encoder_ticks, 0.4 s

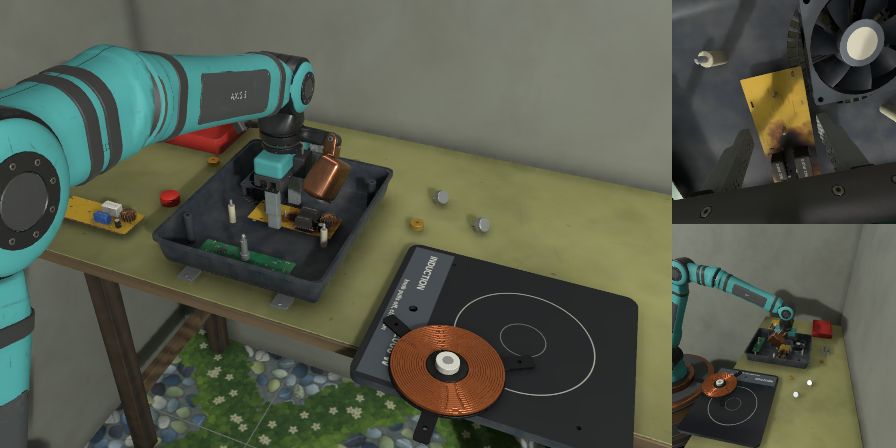R joints -25 16 94 0 70 91, 737 309 23, 0 0 -100, 92 39 0, 66. Base. Camera 175 -365 639, 57 56 -59, 71 -70 1
1769,2232,3112,2049,2846,3087,66,0,0,2048

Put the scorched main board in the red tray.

1769,2235,3118,2049,2837,3087,66,0,0,2048
